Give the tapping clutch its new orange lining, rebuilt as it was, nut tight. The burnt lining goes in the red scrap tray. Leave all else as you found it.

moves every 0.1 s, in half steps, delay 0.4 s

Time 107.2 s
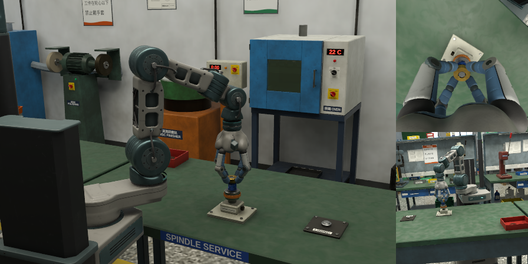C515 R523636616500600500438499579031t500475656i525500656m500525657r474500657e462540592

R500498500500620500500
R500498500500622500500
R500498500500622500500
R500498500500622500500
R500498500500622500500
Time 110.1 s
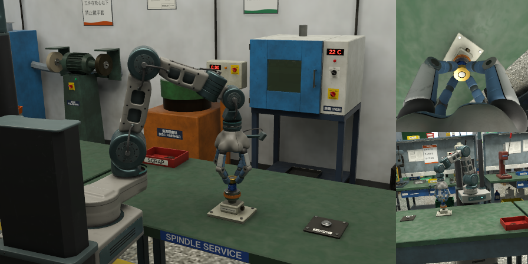C515 R523636616500600500432500426032t500474656i525500657m500525657r474500657e457542609

R500498500500444500500t500496500i504500500m500504500r496500500
R500500500500404500500m500504500r497500500
R500500500500382500500t500498500i503500500m500503500r497500500
R498500500500378500500t500498500m500502500
R500500500500378500500m500502500
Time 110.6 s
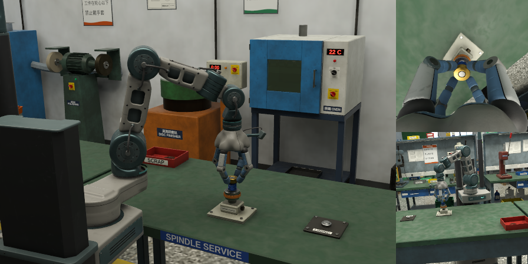C515 R523636616500600500442500418039t500471657i528500657m500528658r471500657e457542608

R500500500500378500500i501500501
R500500500500378500500
R500500500500380502500
R500500500500380502500
R500500500500378500500
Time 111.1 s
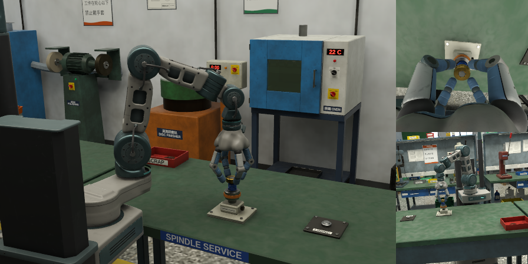C515 R523636616500600500544499410046t500467657i532500657m500533658r468500657e457541606

R500500500500378500500
R500500500500378500500
R500500498500380500500
R500500498500380500500
R500500500500378500500
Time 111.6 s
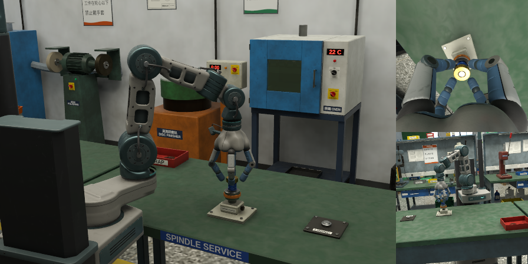C515 R523636616500600500600500500047t500467657i533500658m500533658r468500657e458541603

R500500500500378500500
R500500500500380500500
R500500500500380500500
R500500500500378500500
R500498500500378500500
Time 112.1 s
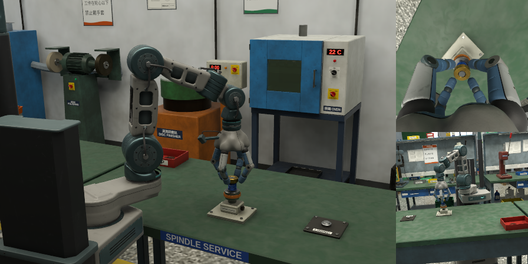C515 R523636616500600500544500590047t500467657i533500658m500533658r468500657e459540598

R500498500500380500500
R500500500500380500500
R500502500500378500500
R500500500500386500500
R500500500500428500500
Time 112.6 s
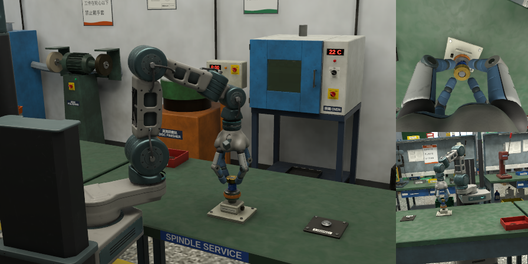C515 R523636616500600500439500579047t500467657i533500658m500533658r468500657e462540592

R500500500500474500500
hold
hold
R500498500500504500500t500511501i487500500m500488500r512500500
R500500500500506500500m500487500
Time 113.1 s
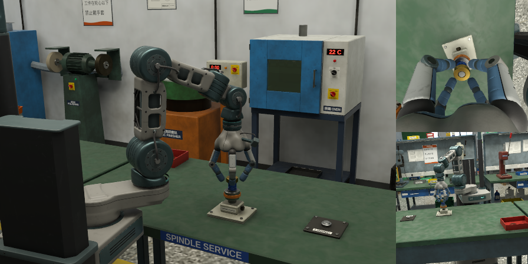C515 R523636616500600500400500504047t500467657i533500658m500533658r468500657e464540587

R500500500500508500500t500511500i493500499m500489500r511500500
R500500500500518500500t500503498i494500497m500496498r504500498
R500502500500558500500t500508495i486500493m500487493r513500493
R500502500500598500500t500513493i478500489m500479489r520500489
R500500500500618500500t500515493i476500488m500477488r523500488
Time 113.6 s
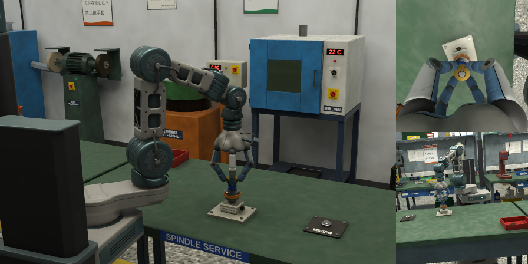C515 R523636616500600500400500507033t500474659i526500659m500526659r474500659e464540587

R500500500500620500500r522500489
R500500500500622500500
R500500500498622500500m500478489
R500500500498622500500
R500500500500622500500
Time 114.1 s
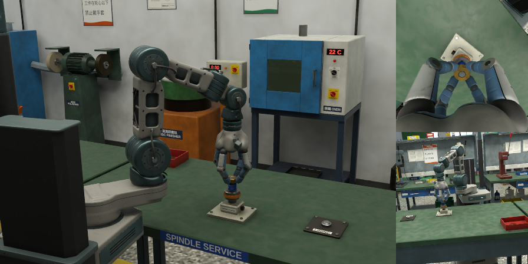C515 R523636616500600500430499571031t500475657i525500658m500525658r475500657e463540590

R500500500500622500500
R500500500500620500500
R500500500500620500500
R500500500500622500500
R500500500500622500500
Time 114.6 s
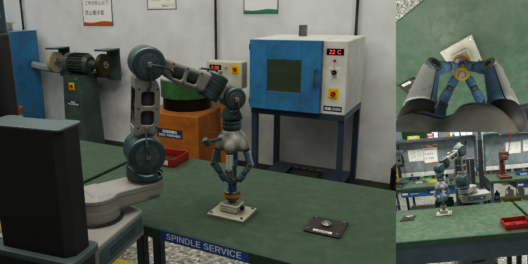C515 R523636616500600500533500594031t500475657i525500658m500525658r475500657e460540596

R500500500500622500500
R500500500500622500500
R500500500500622500500
R500500500500622500500
R500500500500620500500
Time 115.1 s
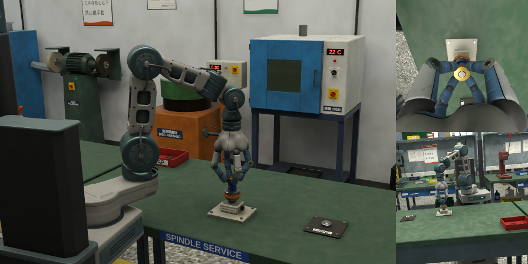C515 R523636616500600500599500512031t500475657i525500658m500525658r475500657e459541601

R500500500500620500500
R500500500500622500500
R500500500500622500500
R500500500500622500500
R500500500500622500500
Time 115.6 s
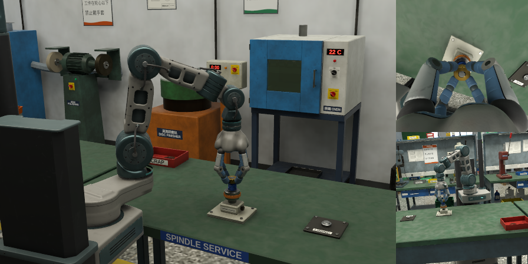C515 R523636616500600500555500417031t500475657i525500658m500525658r475500657e458541605

R500500500500614500500
R500500500500572500500
hold
R500500500500504500500
hold
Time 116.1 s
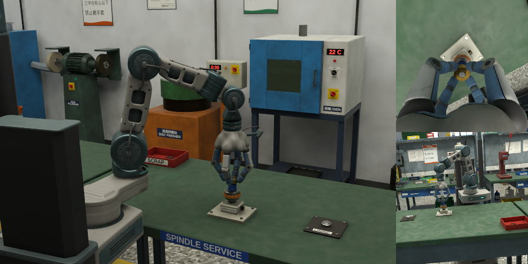C515 R523636616500600500450500414031t500475657i525500658m500525658r475500657e458542608

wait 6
R500500500500498500500t500507497i488500495m500489495r511500495
R500500500500494500500t500500501i501500500m500499500r501500500
R500500500500490500500t500498500i502500500m500502500r498500500
R500502500500482500500t500496500i504500500m500504500r496500500
R500502500500444500500t500493499i507500499m500507499r493500499
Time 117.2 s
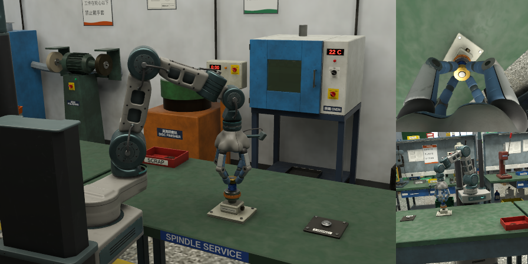C515 R523636616500600500432500426031t500475657i525500658m500525658r475500657e457542609

R500500500500404500500t500493499i507500499
R500500498500382500500t500496500i504500500
R500500500500378500500t500499500i501500500m500501500r499500500
R500500500500378500500
R500500500500378500500
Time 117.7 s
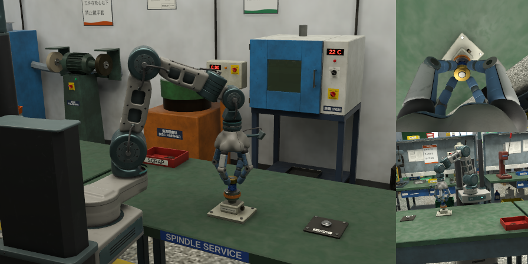C515 R523636616500600500449500414041t500470657i529500658m500530658r470500658e458542608

R500500500500378500500
R500500500500380502500
R500498500500380502500
R500500500500378500500
R500500500500378500500
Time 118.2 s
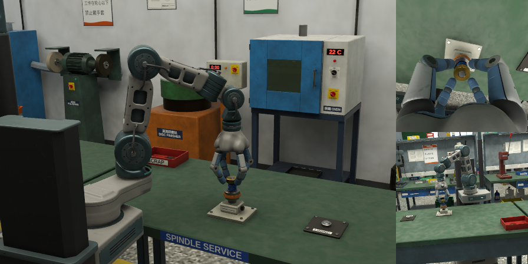C515 R523636616501600500554499416048t500466657i533500658m500533657r467500657e458541606

R500500500500380500500
R500500500500380502500
R500500500500378500500
R500500500500378500500
R500500500500378500500
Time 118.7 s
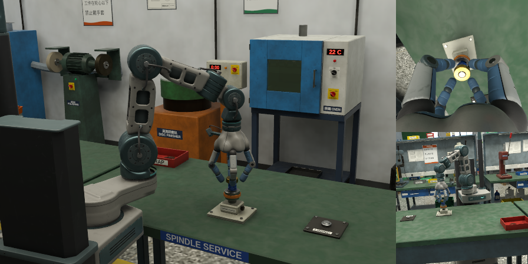C515 R523636616501600500599499511048t500466657i533500658m500533657r467500657e459541602

R500500498500380500500
R500500500500380500500
R500500500500378500500
R500500500500378500500
R500500500500380500500
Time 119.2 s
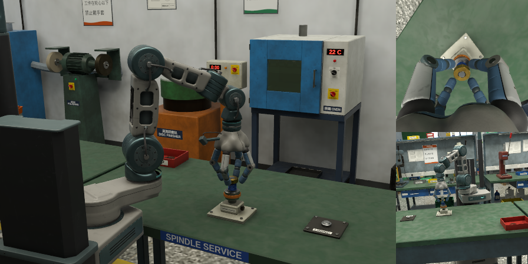C515 R523636616500600500534500594048t500466657i533500658m500533657r467500657e460540597

R500498500500380500500
R500500500500378500500
R500500500500386500500
R500500500500428500500
hold
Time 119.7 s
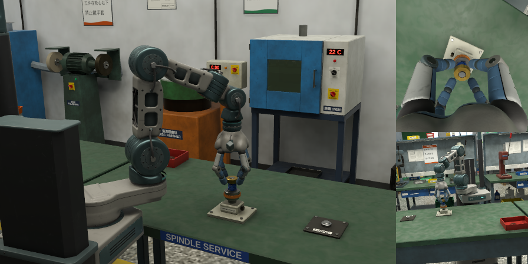C515 R523636616500600500431500572048t500466657i533500658m500533657r467500657e462540591

hold
hold
R500500500500504500500t500505500i494500500m500494500r505500500
R500500500500506500500t500511500i488500500m500488500r511500500
R500500500500508500500t500511500i488500500m500488500r511500500
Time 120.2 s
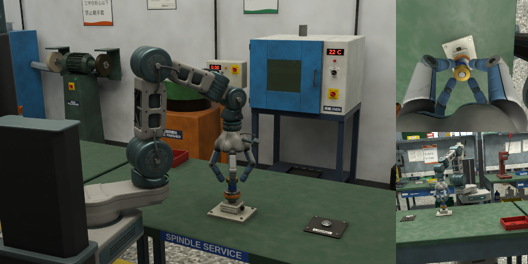C515 R523636616500600500400500504048t500466657i533500658m500533657r467500657e464540587

R500500500500518500500t500500499i498500499m500498499r501500499
R500500500500556500500t500503497i492500495m500491495r507500496
R500502500500598500500t500509495i484500491m500483491r516500492e490500524
R500500500500618500500t500512495i481500490m500480490r519500491
R500498500500622500500i482500491
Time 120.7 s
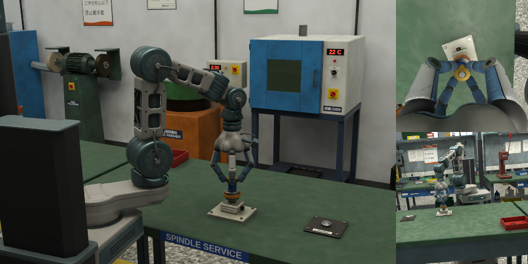C515 R523636616500600500400500508034t500474658i526500658m500527658r473500658e464540587

R500498500500622500500
R500498500500622500500t500510496
R500498500498620500500
R500498500498620500500r518500491
R500498500500622500500
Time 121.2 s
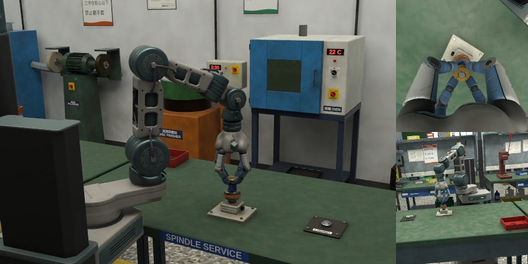C515 R523637616500600500438500579031t500475656i525500656m500525657r474500656e462540592

R500498500500622500500
R500498500500622500500
R500498500500622500500
R500498500500622500500
R500498500500622500500
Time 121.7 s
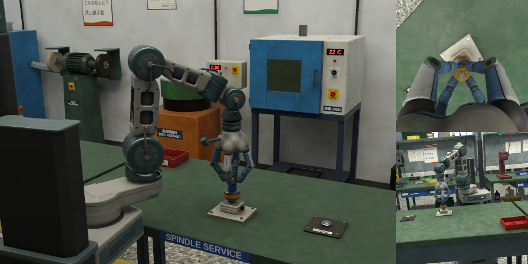C515 R523637616500600500543500590031t500475656i525500656m500525657r474500656e460541598

R500498498500620500500
R500498498500620500500
R500498500500622500500
R500498500500622500500
R500498500500622500500
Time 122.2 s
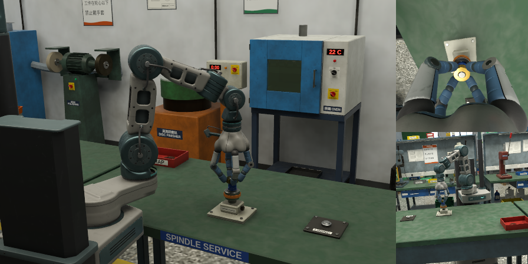C515 R523637616500600500600500501031t500475656i525500656m500525657r474500656e459541603

R500498500500622500500
R500498500500622498500
R498498500498622498500
R498498500500620500500
R500498500500612500500
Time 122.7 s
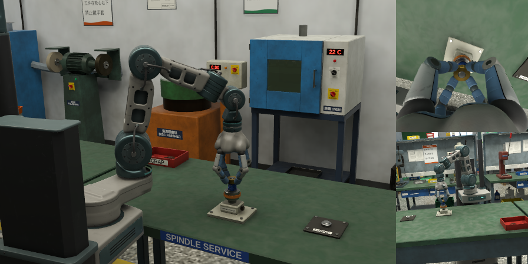C515 R523637616500600500545500411031t500475656i525500656m500525657r474500656e458541606

R500498500500572500500
R500498500500528500500
Rt500508497i486500494m499485493r515500493
Rt500505498i489500495m499488494r512500495
hold
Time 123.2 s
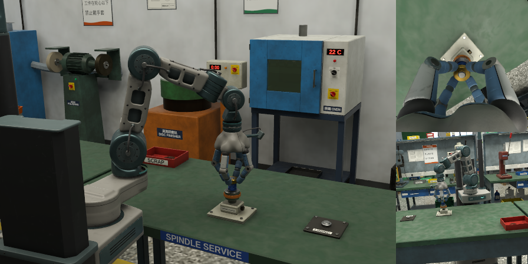C515 R523637616500600500442500419031t500475656i525500656m500525657r474500656e458542609

hold
hold
R500496500
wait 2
R500496500500498500500t500503499i494500498m500494498r506500498
R500496500500494500500t500499500i501500500m500499500r501500500
R500498500500490500500t500498500i502500500m500502500r498500500
R500498500500482500500t500496500i504500500m500504500r496500500
R500498500500444500500
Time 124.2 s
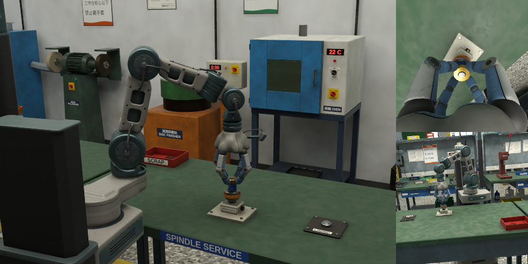C515 R523637616500600500432500426032t500474656i525500657m500525656r474500656e457542609

R498500500500404500500t500498500
R498502500500384500500t500498500i503500500m500502500r498500500
R500502500500380500500t500498501i503500500m500502500r498500500
R500500500500378500500t500498501m500502500r498500500
R500500500500378500500
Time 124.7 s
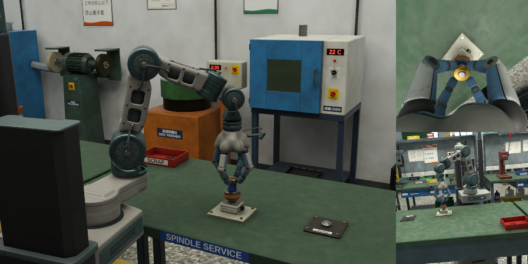C515 R523636616500600500449500414040t500471656i529500657m500529657r470500657e457542608

R500500500500378500500t500499500m500501500
R500500500500378500500
R500500500500378500500
R500500500500380500500
R500502498500380500500
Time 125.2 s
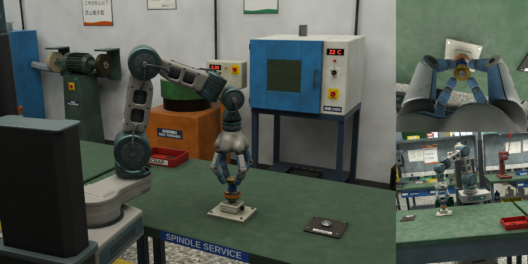C515 R523636616500600500553500415045t500468657i532500657m500532657r468500657e458541606

R500500500500378500500
R500500500500378500500
R500500500498378500500
R500500500498378500500
R500500500500380502500
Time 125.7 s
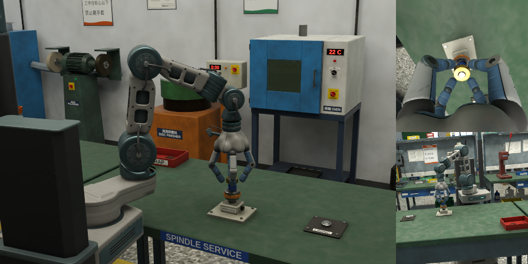C515 R523637616501600500599499510046t500467657i532500657m500532657r468500657e459541603

R500500500500380502500
R500500500500378500500
R500500500500378500500
R500500500500380500500
R500502500500380500500
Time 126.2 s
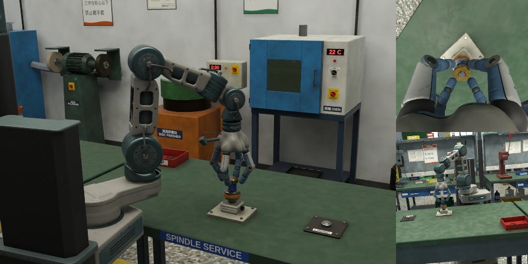C515 R523637616500600500534500594046t500467657i532500657m500532657r468500657e460541598

R500502500500378500500
R500500500500378500500
R500500500502388500500
R500500500502428500500
R500500500500472500500
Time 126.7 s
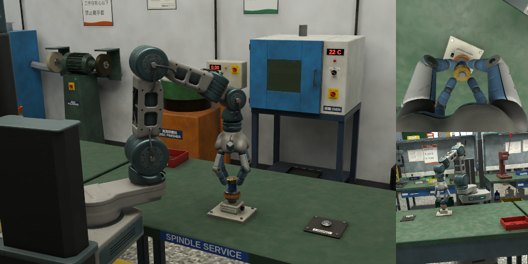C515 R523637616500600500431500572046t500467657i532500657m500532657r468500657e463540592

hold
hold
R500498498
hold
R500500500500502500500t500511500i489500500m500489500r511500500
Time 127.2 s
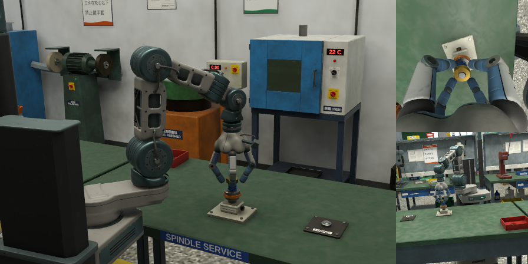C515 R523637616500600500400500503046t500467657i532500657m500532657r468500657e464540588

R500500500500506500500
R500500500500508500500t500511500i489500500m500489500r511500500
R500500500500510500500t500506497i490500495m500489495r511500495
R500502500500534500500t500517489i472500483m500471482r528500482
R500502500500578500500t500527482i460500471m500459470r541500470
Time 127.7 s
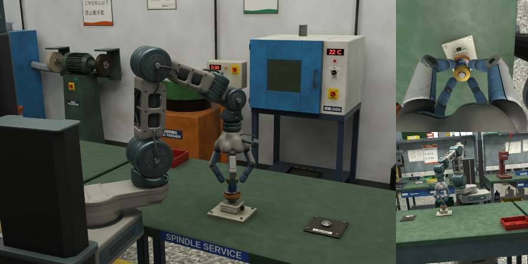C515 R523637616500600500400500504042t500470657i530500657m500531657r470500657e464540588

R500500500500610500500i460500471m500459470
R500498500500620500500t500527484i460500471m500459470r541500471
R500498500500620500500r541500470
R500498500500620500500
R500498500498620500500
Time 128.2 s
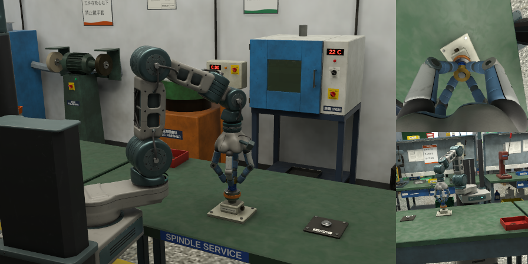C515 R523637616500600500406500534031t500476656i525500657m500525657r475500657e464540590

R500498500498620500500
R500498500500620500500
R500498500500620500500
R500498500498620500500
R500498500498620500500
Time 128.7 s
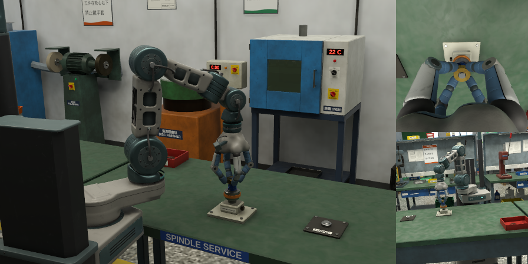C515 R523637616500600500487500599030t500476656i524500657m500525657r475500657e462540595

R500498500500620500500
R500498500500620500500
R500498500500620500500
R500498500500620500500
R500498500500620500500
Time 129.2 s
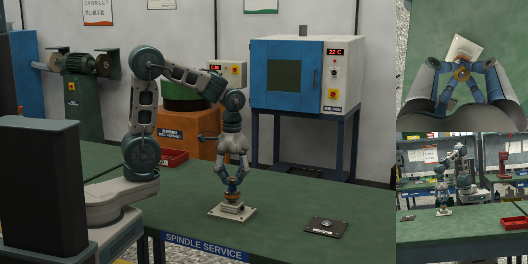C515 R523637616500600500583500556030t500476656i524500657m500525657r475500657e460541600

R500498500500620500500
R500498500500620500500t500526484i459500470
R500498500500620500500
R500498500500616502500
R500498498500608500500
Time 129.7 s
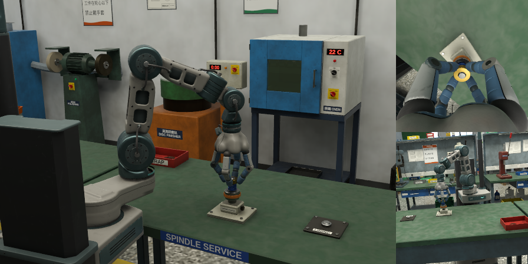C515 R523637616500600500588500452030t500476656i524500657m500525657r475500657e459541605

R500496498500598500500
R500496500500586500500
R500498500500574500500
R500498500500564500500
R500498500500552500500
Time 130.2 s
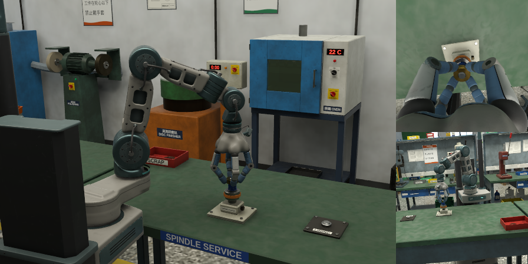C515 R523638616500600500501500400030t500476656i524500656m500525657r475500657e458542607

R500498500500542500500
R498498500500530500500
hold
Rt500525486m500458469
hold
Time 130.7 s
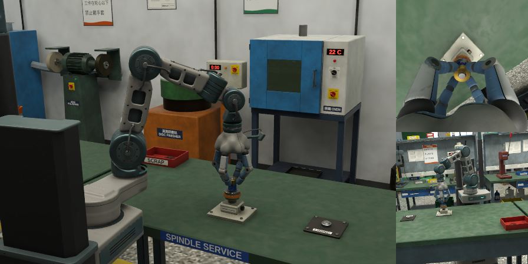C515 R523638616499600500443499418030t500476655i524500656m500525657r475500656e458542609

hold
R500498500500508500500t500513494i477500488m500477488r523500488
R500498500500510500500t500500499i501500500m500501500r499500500
R500496500t500498500i502500500m500502500r498500500
R500492500t500496500i504500500m500504500r496500500
R500480500t500489501i511500500m500511500r489500500
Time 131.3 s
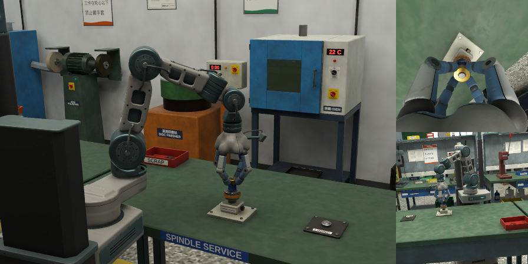C515 R523638616500600500434499425030t500476655i524500656m500525657r476500656e458542609

R498464498502498500500t500475501i525500500m500525500r475500500
R493444497t500476501i525500500m500524500r476500500
R487430492i517500500r483500500
R469430487m500507500
R452440479
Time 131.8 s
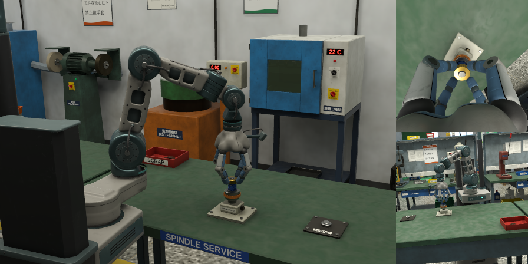C515 R523635616499600500431499427042t500470656i530500657m500531657r470500657e457542609

R439454475498500500500
R432466470
R430472469
R434476470t500500501
R448482476
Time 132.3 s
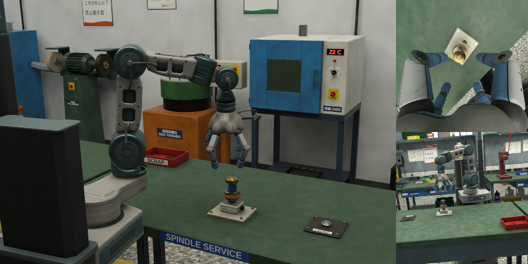C515 R517619613500600501432501426089t500446657i554500657m500554657r446500657e446540607

R463490484
R483496493
hold
R500500500
hold
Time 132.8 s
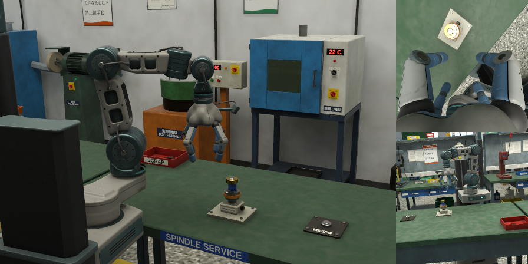C515 R500612606501600500432501426089t500446658i554500657m500554657r446500657e428542608

hold
hold
hold
R500502500
hold
hold
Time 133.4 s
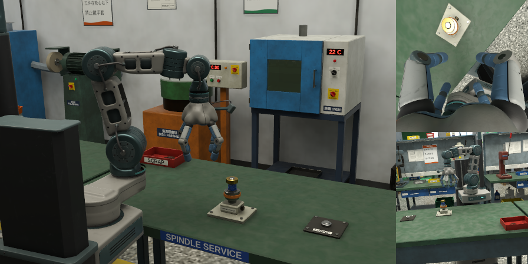C515 R498611605500600500432500426089t500446658i554500657m500554657r446500657e426542608

hold
hold
hold
hold
hold
hold
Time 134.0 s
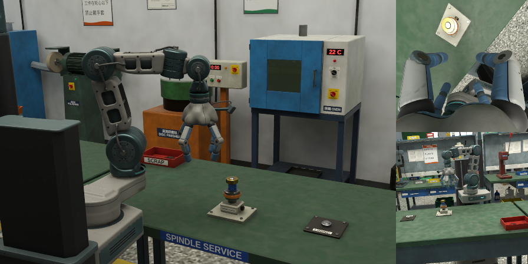C515 R498611605500600500432500426089t500446658i554500657m500554657r446500657e426542608

hold
hold
hold
hold
hold
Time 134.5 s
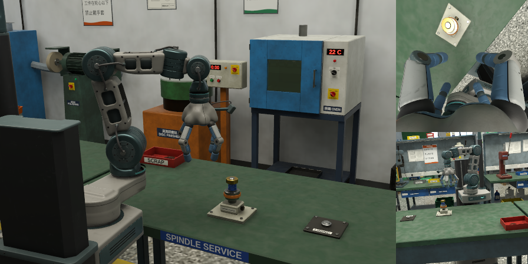C515 R498611605500600500432500426089t500446658i554500657m500554657r446500657e426542608

done
